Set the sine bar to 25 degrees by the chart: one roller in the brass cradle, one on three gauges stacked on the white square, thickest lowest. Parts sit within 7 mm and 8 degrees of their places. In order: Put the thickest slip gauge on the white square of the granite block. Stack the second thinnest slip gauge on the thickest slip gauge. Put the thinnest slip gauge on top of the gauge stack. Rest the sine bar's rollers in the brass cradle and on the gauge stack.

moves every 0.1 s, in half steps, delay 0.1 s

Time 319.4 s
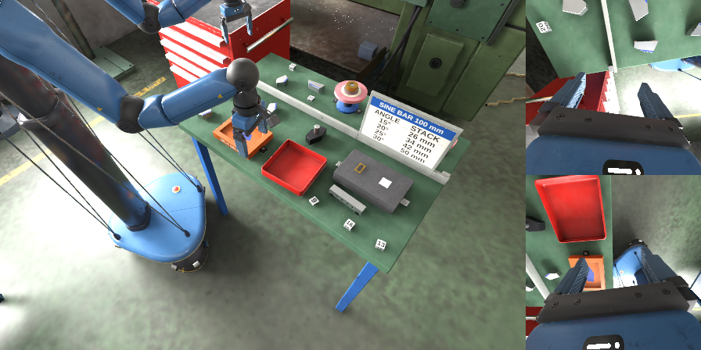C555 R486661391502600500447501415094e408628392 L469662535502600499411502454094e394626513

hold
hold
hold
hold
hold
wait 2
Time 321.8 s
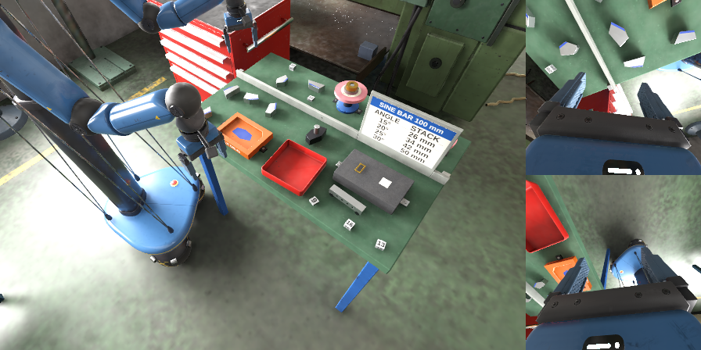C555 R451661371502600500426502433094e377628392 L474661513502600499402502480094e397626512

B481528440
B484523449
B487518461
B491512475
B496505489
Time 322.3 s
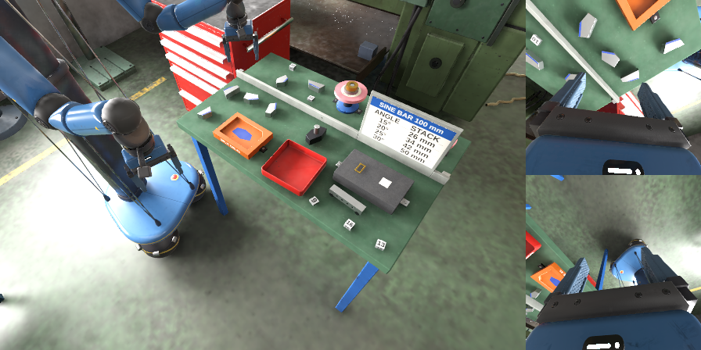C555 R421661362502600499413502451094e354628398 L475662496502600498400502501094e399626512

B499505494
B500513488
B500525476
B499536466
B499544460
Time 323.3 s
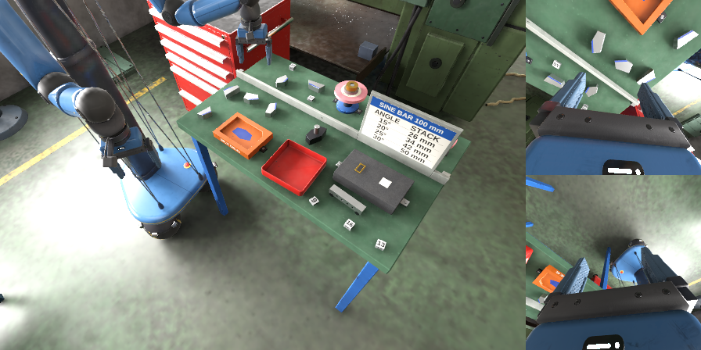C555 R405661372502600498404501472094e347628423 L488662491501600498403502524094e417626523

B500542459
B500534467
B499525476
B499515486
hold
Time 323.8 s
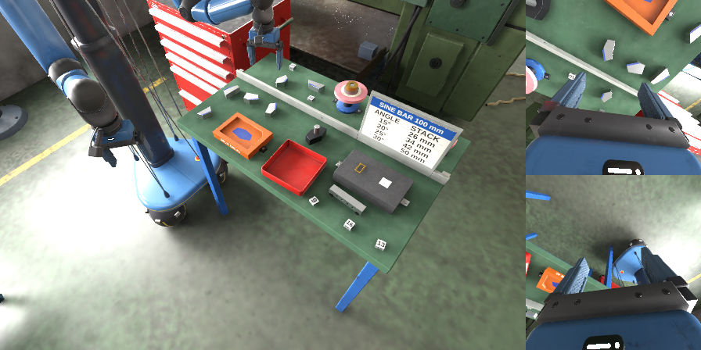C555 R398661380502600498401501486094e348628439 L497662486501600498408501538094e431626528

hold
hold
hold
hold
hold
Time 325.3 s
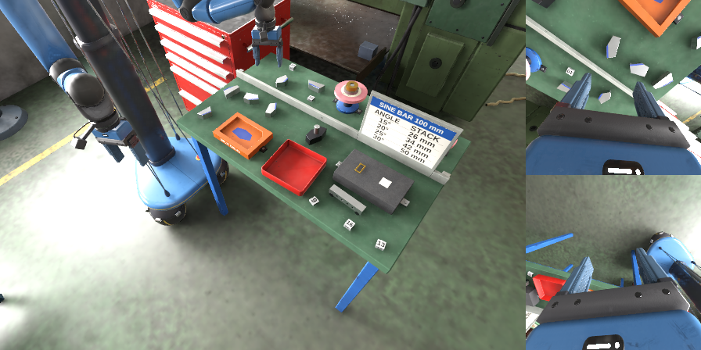C555 R398662380509598485409514539071e343631446 L499666493502599487403505525068e429629535

R506506500497600473500 L517526550480470504500
R504506501500598467500 L515524549479470503500
R506504503502598464500 L515524549480470501500
R506502503504596463500 L517524550482470500500
R504502504506594460500 L517524550480470498500
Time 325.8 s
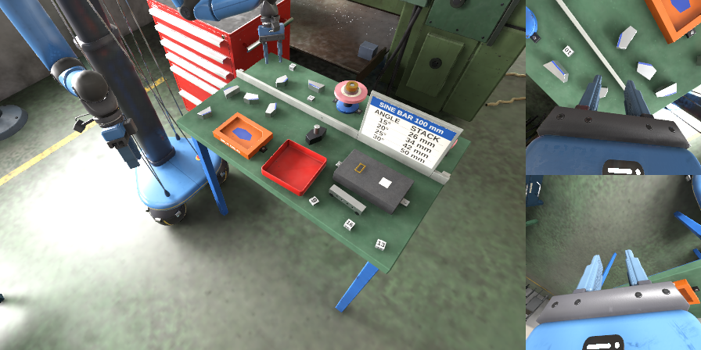C555 R399664381515595472485530594042e339634453 L504673508506595468400504495042e425632545

R504502504507594456500 L518522549480470498500
R506504503512592454500 L520522550481470497500
R506504503513590453500 L520522550480470495500
R504502501516590450500 L520522550481470494500
R506502503520588448500 L520522550483470492500
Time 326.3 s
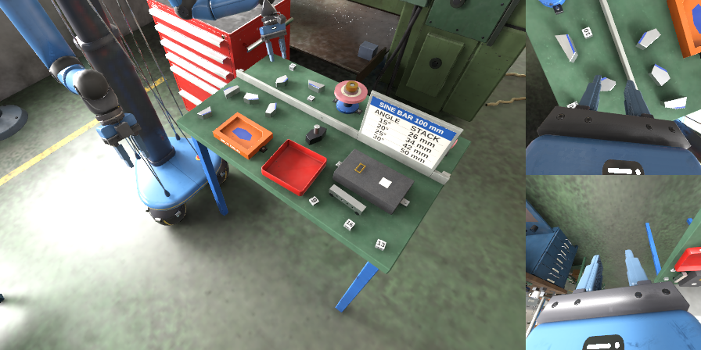C555 R401665381525589462572509569042e334637459 L509680522519587454406502466042e419635552

R506502503522584445500 L520524553483468492500
R504502504525582445500 L521522554484468491500
R507502504529582443500 L522524557484470491500
R507504504532580440500 L523524558485470489500
R507502504535578440500 L523526561487468488500
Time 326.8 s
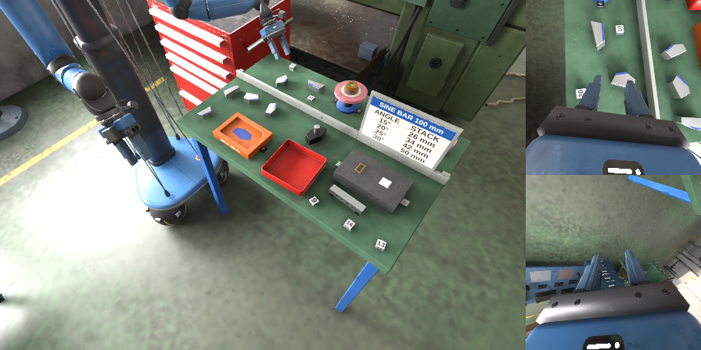C555 R403665382538581457586451485042e327638465 L516687538542575449422501437042e412636557

R506502505539574441500 L522526563488470489500
R506502505542572441500 L520522556491476489500
R506502505545570441500 L517518544494482492500
R507502507549568439500 L509510526497490495500
R507504507553566440500 L503502508
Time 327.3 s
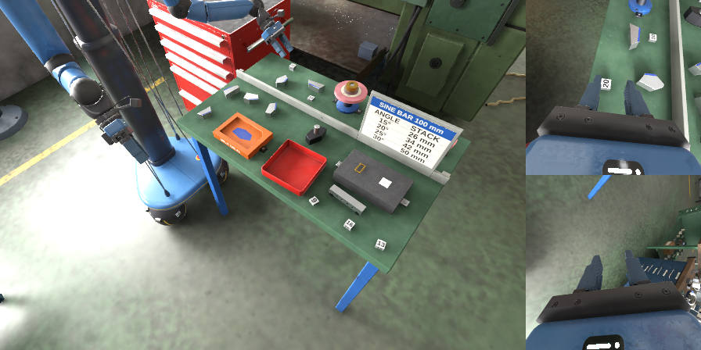C555 R405666384551574456526438426042e324639469 L521693552558566453437500422042e411637559

R506504505555564445500 L500500500500498500500
R506504505554558446500
R506502505547548453500
R504500504539536465500
R503500503523520480500
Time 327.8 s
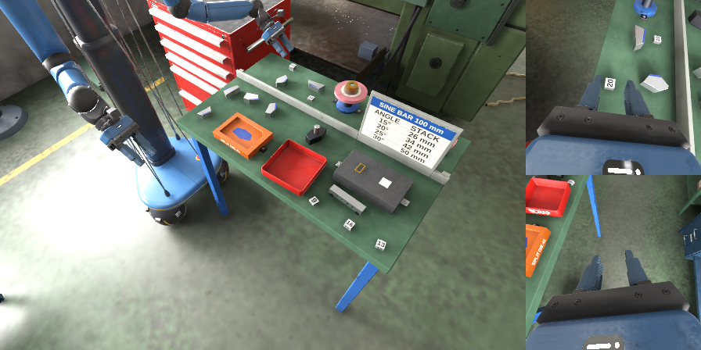C555 R406667385563566459455487411042e321639472 L521693553560566454439500421042e411637559

hold
hold
hold
L508520494
L518540489
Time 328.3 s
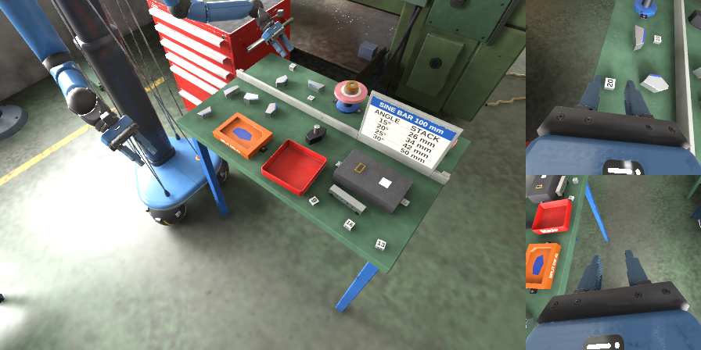C555 R407667385565564460447500415042e321639473 L522694553560566454439500421042e412636559

L525552487
L526554486
L520544486
L512530489500500500471
L505516494
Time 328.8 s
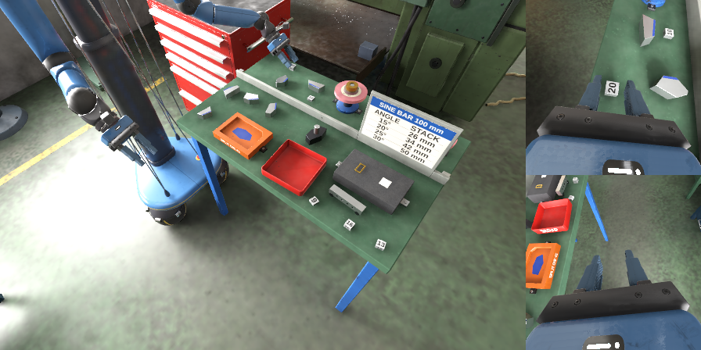C555 R407667386565564460447500415042e321639473 L527706549560566454439500421042e421634560

L503506497
hold
hold
L500500500
hold
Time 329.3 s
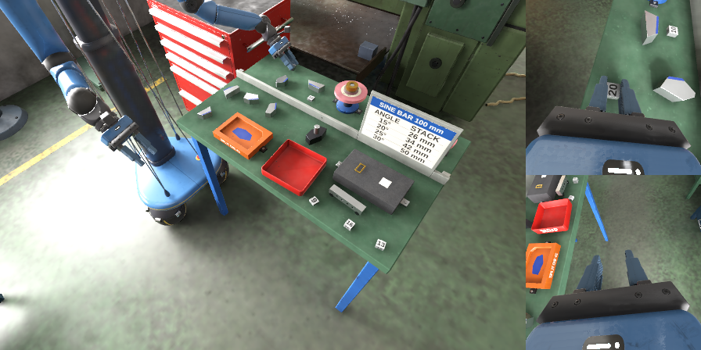C555 R407667385565564460447500415042e321639473 L528709548560565454439500421023e424633560

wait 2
L499472499
L497444495500502500500
L486426480500508500500
L474420463500516500500
L461428444500522500500
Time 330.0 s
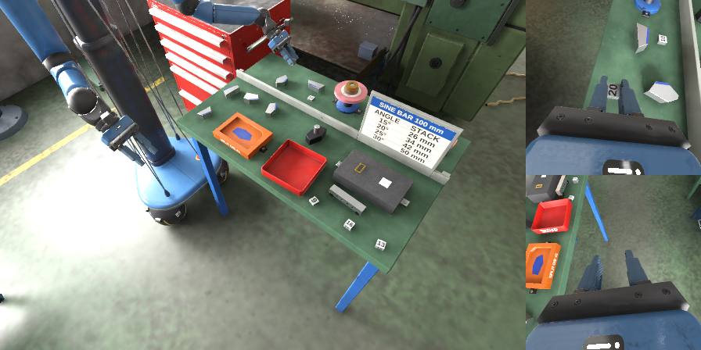C555 R407667386565564460447500415042e321639473 L526696545558566452436500423023e416636558

L452440430499526499500
L448454424497528500500
L446462419499530501500
L446466419500528500500
L448468424499526499500
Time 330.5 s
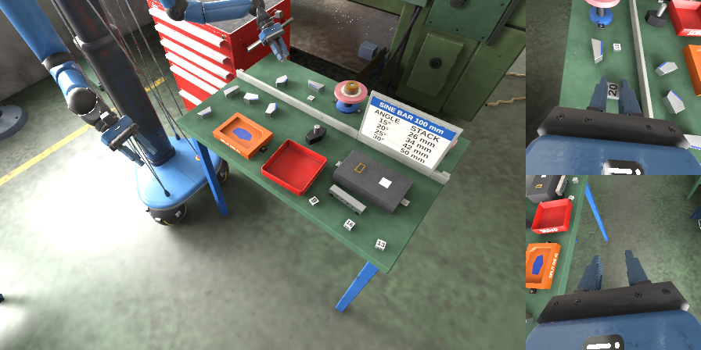C555 R407667385565564460447500415042e321639473 L514683528545566440420500439023e408637555

L454474437497520500500
L466480454499514501500
L482490476500508500500
L494496492
hold
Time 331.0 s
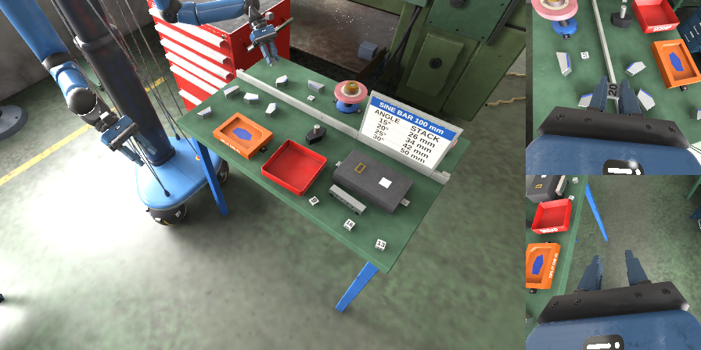C555 R407667385565564460447500415042e321639473 L504677513535566434412500453023e403638553

L501500501
hold
B501496502
B502489504
B504481507
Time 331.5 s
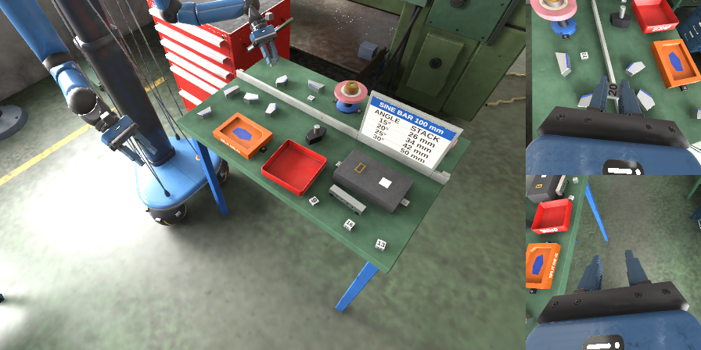C555 R407667385565564460447500415042e321639472 L504677513535566433412500453023e403638553

L497496495500500500500 B505473510
B507466514
B508459516
B509454518
B510449520
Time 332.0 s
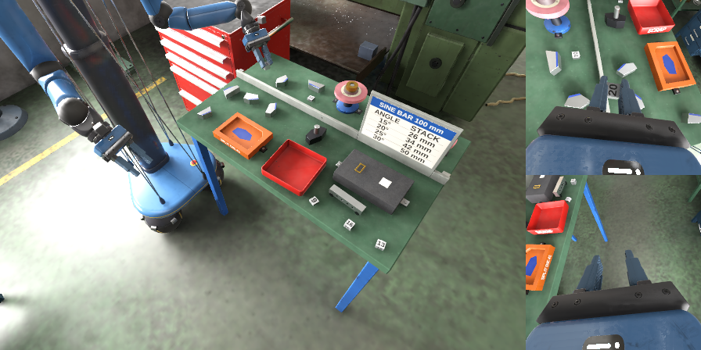C555 R405667372567564463452500412042e313639452 L495677505538566435414500449023e391638538

B512444522
B513440523
B513437525
B513435526
B514434526
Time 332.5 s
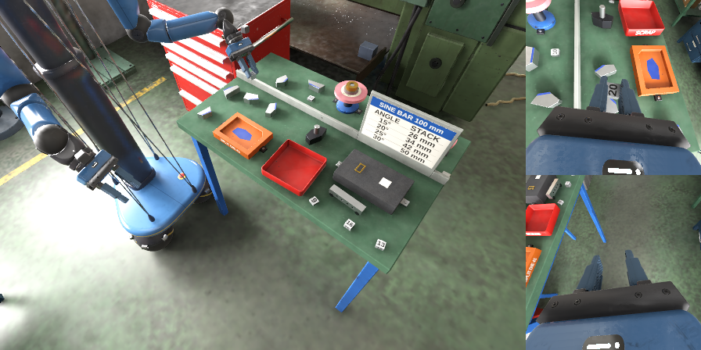C555 R402667352570564468459500409042e305639427 L481677491544566438418500442023e376638518

B514434525
B514434526
B514435526
B513438524
B512441523
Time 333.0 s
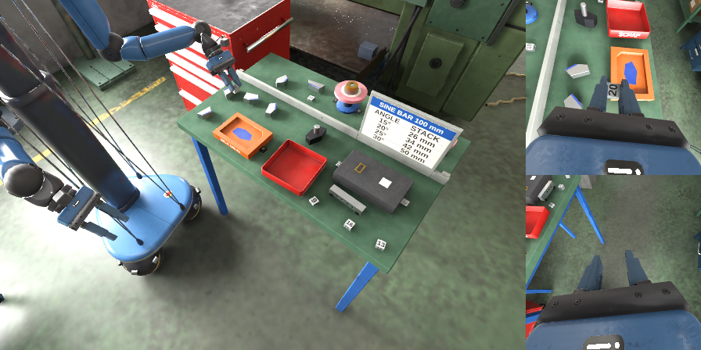C555 R401667326573564476468500405042e298639391 L466677472550566443425500434023e359638489

B511445521
L500500503 B510450520
B509456517
B508462515
B506469512
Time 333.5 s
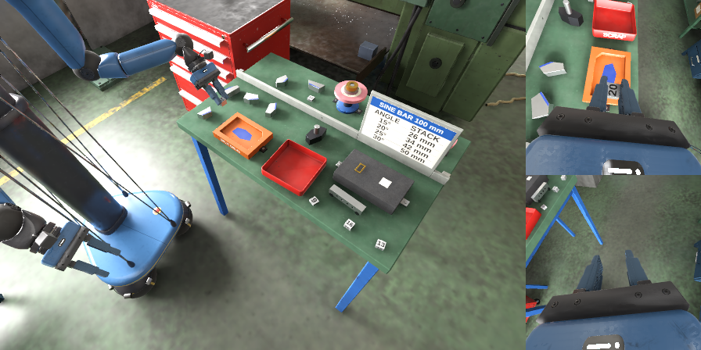C555 R403667303574564482476500403042e294639357 L455677454554566448431500428023e346638460

B504476510
B503483507
B502491504
hold
R500498506 B502500500
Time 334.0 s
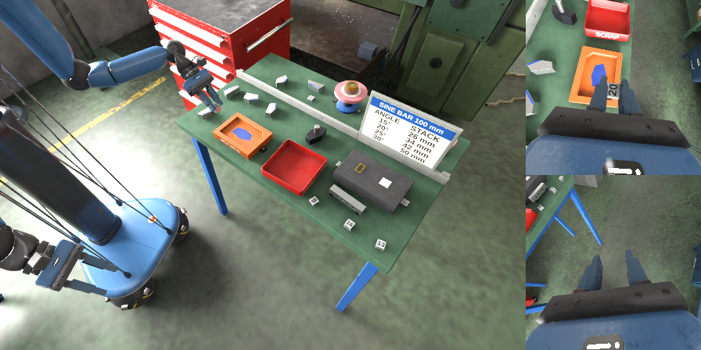C555 R404667296575564484479500402042e293639349 L452677449556566449433500426023e343638453

B504499501
B507497503
B509497504
B512496505
B514495505
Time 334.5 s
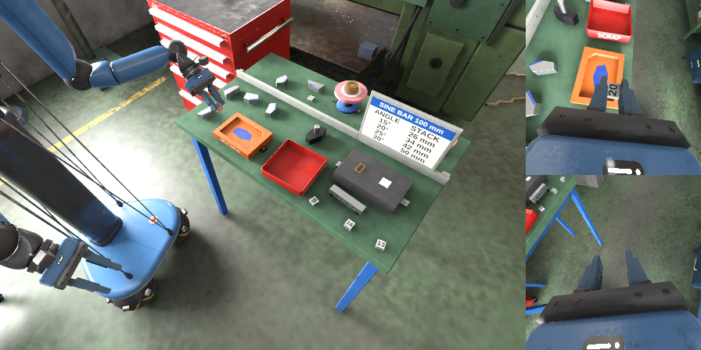C555 R407667296575564485480500402042e297639347 L454677449556566450433500425023e346638452

B516495506
B518495507
B520495508
B522494509
B524494510
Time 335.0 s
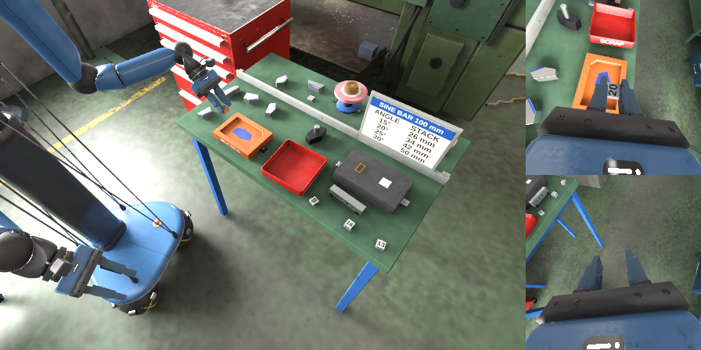C555 R417667293575564486482500402042e305639342 L460677447557566451435500424023e352638447

B526493511
B528492511
B529491512
B531491513
B533491513
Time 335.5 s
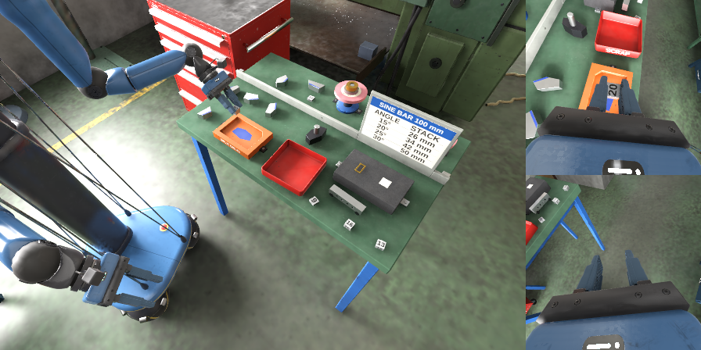C555 R434667289576564490486500401042e320639333 L470677445559566453438500421023e362638441

B534491513
B535491514
B536490515
B537490515
B538489515
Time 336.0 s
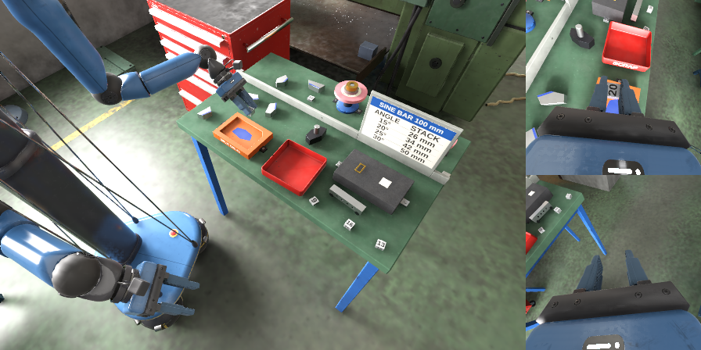C555 R456667285576564494492500400042e340639323 L484677442562566457443500418023e376638432

B539489516
B540489516
B541489516
B541489516
B541489517
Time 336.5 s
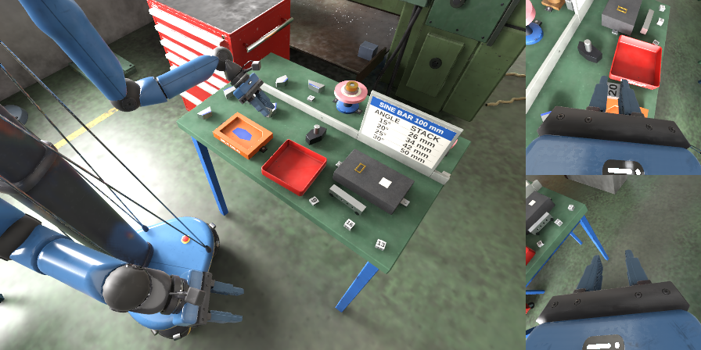C555 R481667281577564498498500400042e363639312 L500677440564566461448500415023e393638424

B540489517
B541489517
B541489516
B540489516
B539489516
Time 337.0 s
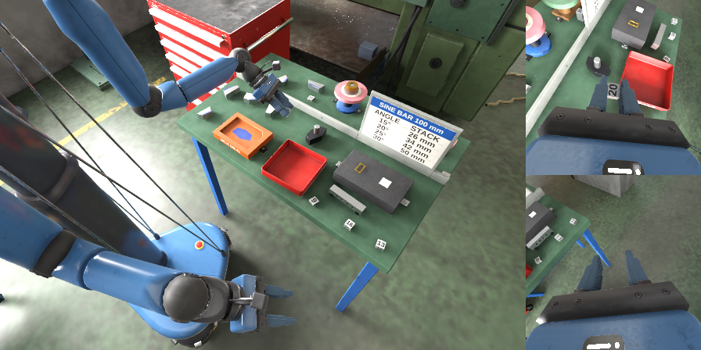C555 R511667280576564504505500400042e393639301 L518677439567566465454500411023e414638415

B539489516
B539489515
B538490515
B537490515
B536490515
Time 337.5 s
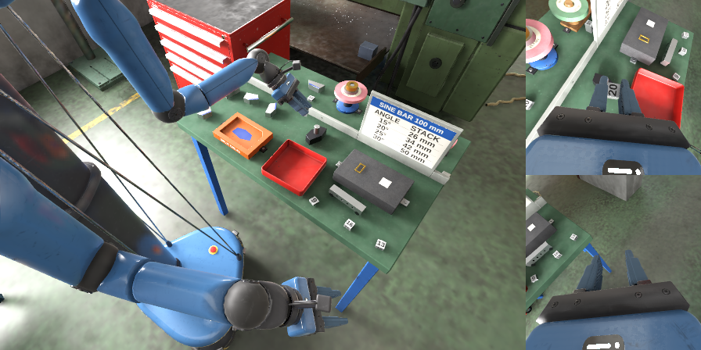C555 R534667279576564508510500401042e412639295 L532677439569566469459500409023e428638410

B535490514
B533491513
B531492513
B530492512
B529492511
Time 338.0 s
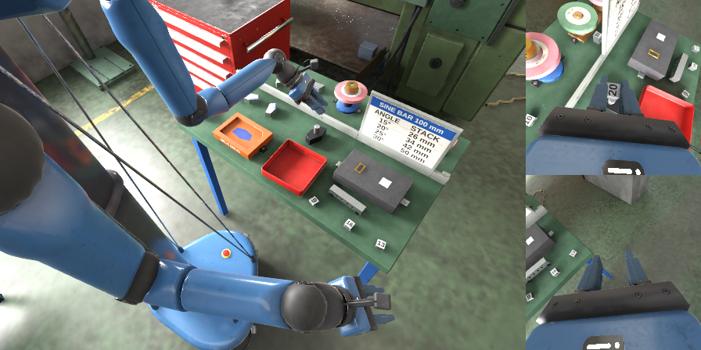C555 R556667281576564512516500401042e434639290 L546677440570566473464500407023e443638405

B527492511
B525493510
B523494509
B521494508
B518494508
